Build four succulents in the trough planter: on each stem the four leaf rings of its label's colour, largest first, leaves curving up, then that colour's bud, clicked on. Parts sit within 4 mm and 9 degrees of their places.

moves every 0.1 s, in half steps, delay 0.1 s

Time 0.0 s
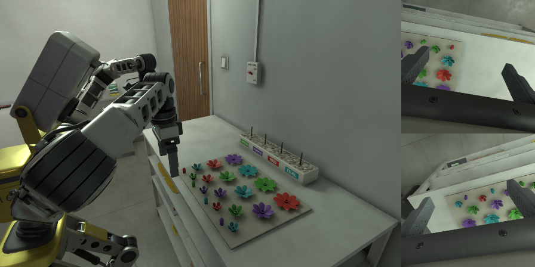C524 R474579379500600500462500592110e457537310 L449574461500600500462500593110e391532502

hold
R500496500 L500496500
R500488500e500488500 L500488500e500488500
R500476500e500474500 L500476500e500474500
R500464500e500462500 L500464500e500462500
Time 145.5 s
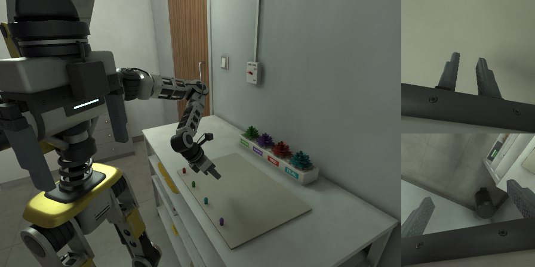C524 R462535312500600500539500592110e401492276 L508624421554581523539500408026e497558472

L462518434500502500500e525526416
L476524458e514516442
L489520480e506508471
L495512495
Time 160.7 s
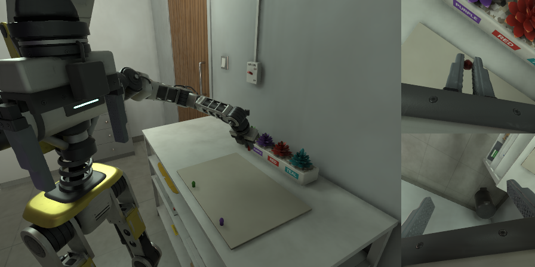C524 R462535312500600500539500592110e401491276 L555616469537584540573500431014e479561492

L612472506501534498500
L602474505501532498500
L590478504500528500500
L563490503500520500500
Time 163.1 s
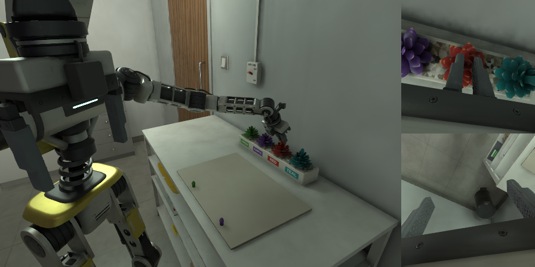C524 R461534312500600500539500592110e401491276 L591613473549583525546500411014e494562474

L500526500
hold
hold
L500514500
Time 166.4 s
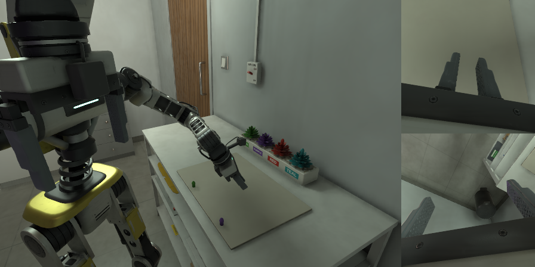C524 R462534312500600500539500592110e401491276 L532622404554584502503500400026e483579473

L431518421498514499500e530498450
L437518429500514500500e535490449
L453520445500510500500e529490456
L470524465499506502500e519490470
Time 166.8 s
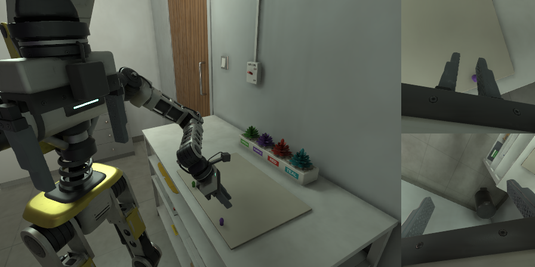C524 R462535312500600500539500592110e401492276 L517626388555584496492500400026e488580462

L486520484499504502500e511492484
L495510495
hold
hold
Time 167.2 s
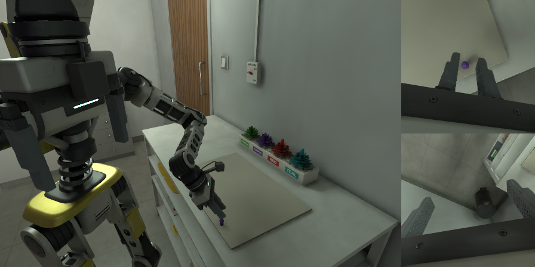C524 R462535312500600500539500592110e401491276 L513630383554584494489500401026e491579458

hold
L500516500e505496497
L500532500e510490494
L502538501e510490492
L500534500e510490492
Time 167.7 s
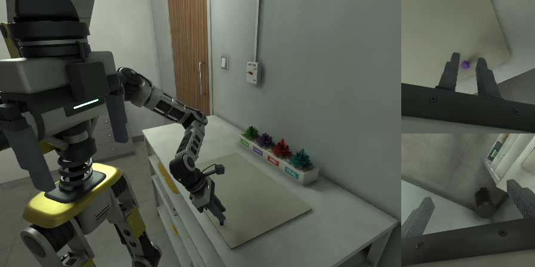C524 R462535312500600500539500592110e401492276 L513633383554584494489500401026e492578457

L500522500e506494493
L500510500e503496497
hold
hold
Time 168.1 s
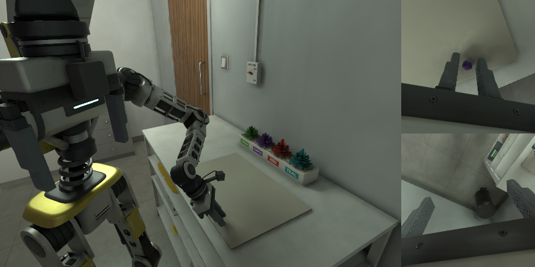C524 R462534312500600500539500592110e401491276 L513638383554584494489500401026e493577456

L500500500500500500474
hold
hold
hold
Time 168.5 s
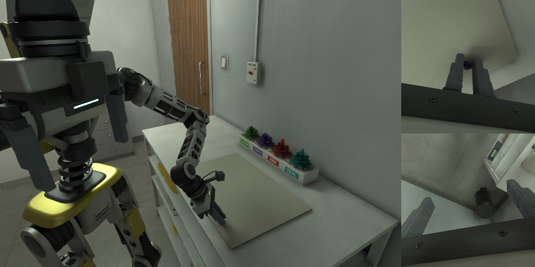C524 R462535312500600500539500592110e401492276 L513638383554584494489500401014e493577456

L501498502
L506490514500498500500
L519482530500494500500
L534478557500490500500
L546476581500488500500
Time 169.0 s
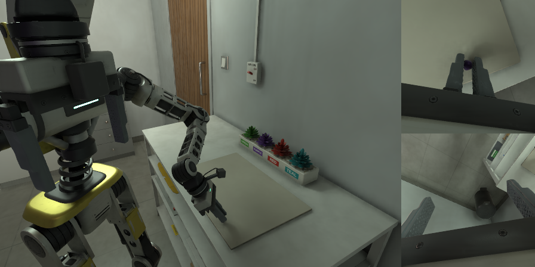C524 R462535312500600500539500592110e401492276 L515636387554584495491500400014e493574462

L551476593500486500500
L553476593500486500500
L553476593500486500500e487450569
L553476595500486500500e484448564
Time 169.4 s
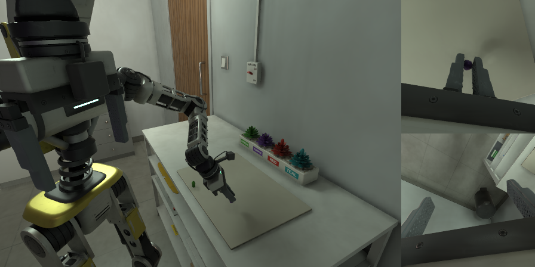C524 R462535312500600500539500592110e401492276 L525631404554584500500500400014e491567474

L553476595500484500500e480452559
L553476593500484500500
L553474593500486500500
L553476595500486500500
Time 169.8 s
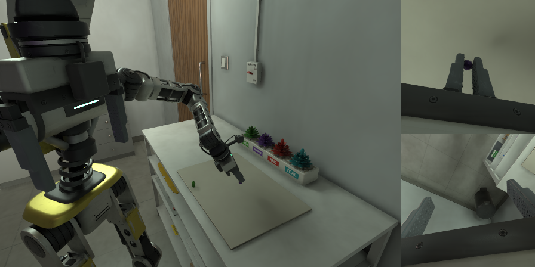C524 R462534312500600500539500592110e400492276 L538625427554584506513500401014e486554489

L553476593501486498500
L553476593502486499500
L553474593500486500500
L553476595500486500500
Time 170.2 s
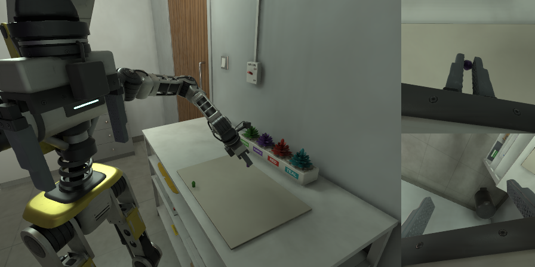C524 R462534312500600500539500592110e400492276 L548621445553584512521500402014e482549495

L553476595500486500500
L553476593500486500500
L553474593500484500500
L551476593500484500500
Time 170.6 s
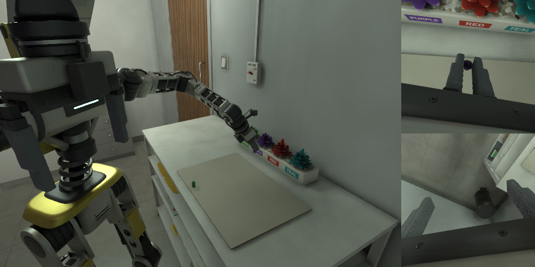C524 R462535312500600500539500592110e400492276 L559615465551584517532500405014e478545499

L553476593501486498500
L551476593501486498500e510492494
L546478581500488500500
L537482568502490501500
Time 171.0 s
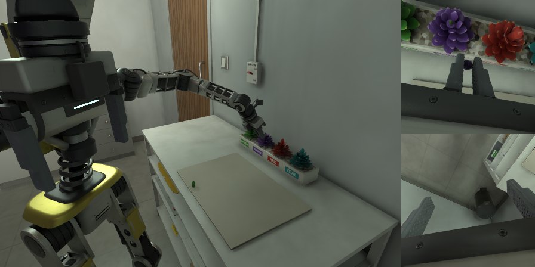C524 R462534312500600500539500592110e400492276 L570610485550584522542499409014e479543499

L523498544502494501500
L514510525501496498500
L506510510
L501504502
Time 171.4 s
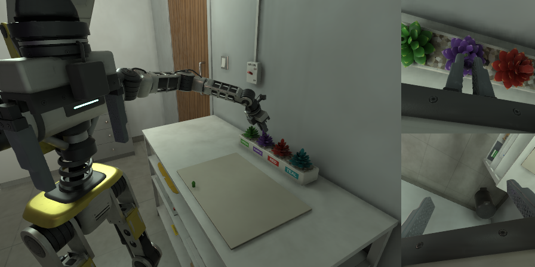C524 R462535312500600500539500592110e400492276 L576609496548584525547500412014e481544497

hold
hold
L508500502
L515500506
L516500509
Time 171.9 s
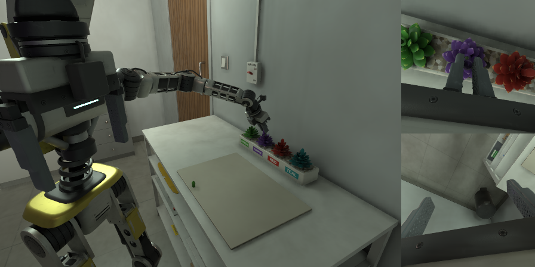C524 R462535312500600500539500592110e401492276 L578610497548584525547500412014e482545495

L514500508
hold
L504502501
L500506500
